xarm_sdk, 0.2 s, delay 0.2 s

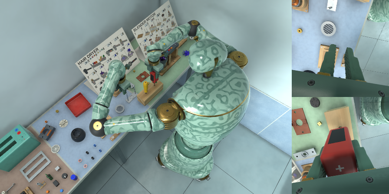R 400 48 999, 0 0 -100, -99 -14 0, 42. L 399 285 1048, 0 0 -100, -99 -16 0, 18. Base. Camera -185 541 2029, 41 -29 -86, -63 -77 -4
right.set_servo_cartesian([400.1, 47.7, 999.4, 179.8, -0.1, -82.0])
right.set_gripper_position(323)
left.set_servo_cartesian([398.6, 285.3, 1047.7, -180.0, -0.2, -80.8])
left.set_gripper_position(136)
base.move(0.0, 0.0, 0.0)

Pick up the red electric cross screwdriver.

right.set_servo_cartesian([403.3, 44.4, 1066.5, 179.8, -0.1, -81.9])
right.set_gripper_position(243)
left.set_servo_cartesian([398.2, 285.1, 1047.9, -179.9, -0.1, -80.8])
